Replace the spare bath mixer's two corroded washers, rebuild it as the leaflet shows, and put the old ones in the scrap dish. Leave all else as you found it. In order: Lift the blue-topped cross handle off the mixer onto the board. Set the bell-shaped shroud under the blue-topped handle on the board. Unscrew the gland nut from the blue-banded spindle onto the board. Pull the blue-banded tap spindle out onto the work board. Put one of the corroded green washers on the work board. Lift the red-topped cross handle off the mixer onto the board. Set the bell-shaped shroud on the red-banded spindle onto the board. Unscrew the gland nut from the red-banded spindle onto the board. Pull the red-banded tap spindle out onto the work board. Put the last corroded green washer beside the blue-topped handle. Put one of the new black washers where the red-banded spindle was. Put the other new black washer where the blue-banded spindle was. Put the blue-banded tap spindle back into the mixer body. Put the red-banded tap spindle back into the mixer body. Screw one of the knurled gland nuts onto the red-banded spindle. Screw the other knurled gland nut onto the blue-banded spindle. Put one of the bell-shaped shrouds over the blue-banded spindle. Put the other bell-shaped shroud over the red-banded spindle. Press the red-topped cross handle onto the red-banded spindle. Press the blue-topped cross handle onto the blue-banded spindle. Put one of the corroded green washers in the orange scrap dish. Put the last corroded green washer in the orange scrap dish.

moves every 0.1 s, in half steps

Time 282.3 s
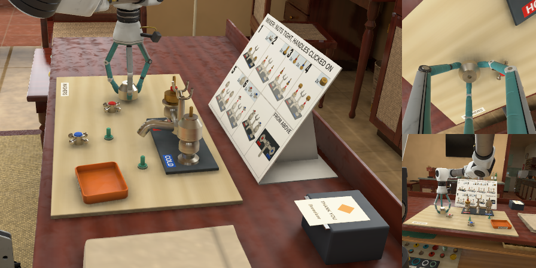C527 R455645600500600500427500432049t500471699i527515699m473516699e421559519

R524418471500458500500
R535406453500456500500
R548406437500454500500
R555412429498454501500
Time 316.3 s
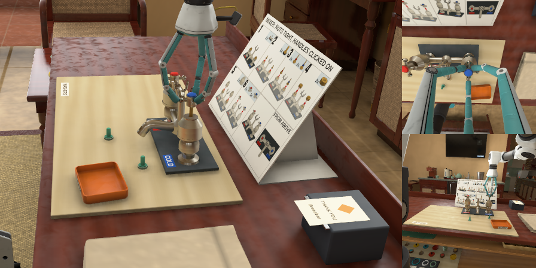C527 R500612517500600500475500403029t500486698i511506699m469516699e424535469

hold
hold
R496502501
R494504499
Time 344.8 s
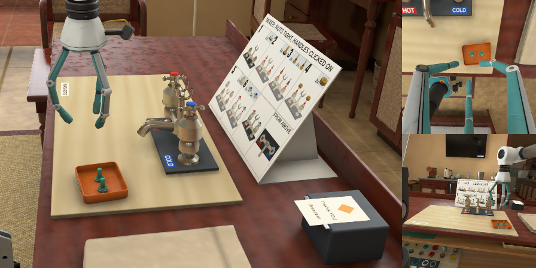C527 R448613495501600500474500403059t500464699i531518700m469518700e392526426

R448404517
R453422516
R460446513
R470466509
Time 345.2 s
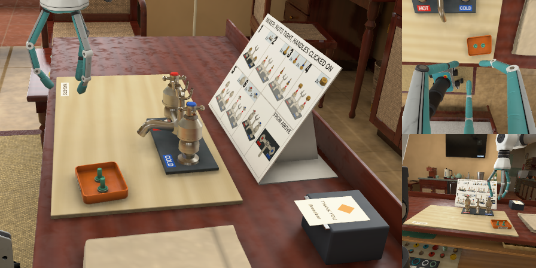C527 R439598497501600500474500403060t500464699i532518700m468518700e389521424

R482484505
hold
hold
hold
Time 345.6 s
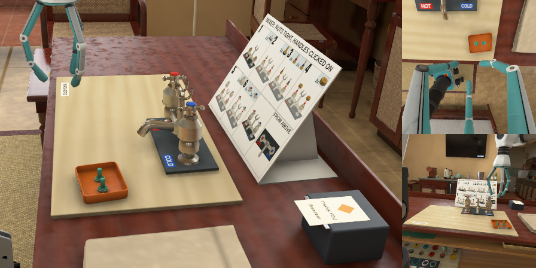C527 R437596498500600500474500403060t500464699i532518700m468518700e389521424

hold
hold
hold
hold
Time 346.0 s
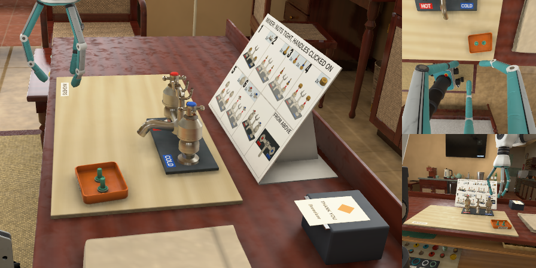C527 R437596498500600500474500403060t500464699i532518700m468518700e389521424

hold
hold
hold
hold
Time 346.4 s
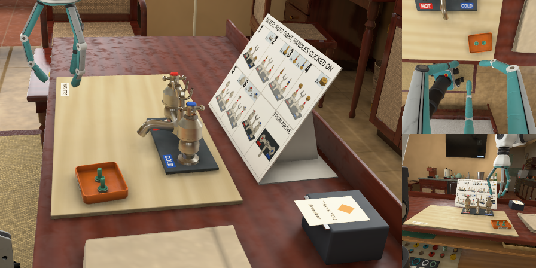C527 R437596498500600500474500403060t500464699i532518700m468518700e389521424

done
